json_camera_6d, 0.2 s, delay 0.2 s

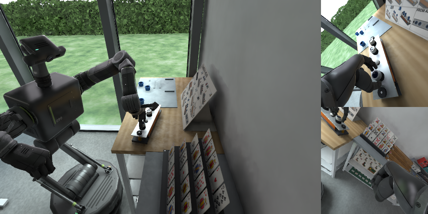R -388 223 566, 2 83 55, 100 -2 -1, 0, tips 21 44 80, 17 48 125, 6 43 74, -10 40 66, -22 39 59. L -100 87 896, 3 83 55, -4 55 -83, 38, tips 15 -20 124, 23 -73 125, 6 -73 125, -10 -40 66, -22 -39 59. Base. Camera 654, -3 -83 -55
{"right": {"position": [-0.388, 0.223, 0.566], "rotation": [0.001, -0.554, 0.832, 1.000, -0.019, -0.015], "gripper": 0.000, "thumb": [0.021, 0.044, 0.080], "index": [0.017, 0.048, 0.125], "middle": [0.006, 0.043, 0.074], "ring": [-0.010, 0.040, 0.066], "little": [-0.022, 0.039, 0.059]}, "left": {"position": [-0.100, 0.087, 0.896], "rotation": [0.999, -0.002, -0.048, -0.039, 0.551, -0.834], "gripper": 0.038, "thumb": [0.015, -0.020, 0.124], "index": [0.023, -0.073, 0.125], "middle": [0.006, -0.073, 0.125], "ring": [-0.010, -0.040, 0.066], "little": [-0.022, -0.039, 0.059]}, "base": [0.000, 0.000, 0.000]}

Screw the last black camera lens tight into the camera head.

{"right": {"position": [-0.387, 0.223, 0.566], "rotation": [0.002, -0.554, 0.832, 1.000, -0.018, -0.014], "gripper": 0.000, "thumb": [0.021, 0.044, 0.080], "index": [0.017, 0.048, 0.125], "middle": [0.006, 0.043, 0.075], "ring": [-0.010, 0.040, 0.066], "little": [-0.022, 0.039, 0.059]}, "left": {"position": [-0.100, 0.088, 0.896], "rotation": [0.991, 0.049, -0.121, -0.128, 0.551, -0.825], "gripper": 0.012, "thumb": [0.017, -0.038, 0.121], "index": [0.023, -0.063, 0.124], "middle": [0.006, -0.064, 0.123], "ring": [-0.010, -0.040, 0.064], "little": [-0.021, -0.039, 0.058]}, "base": [0.000, 0.000, 0.000]}
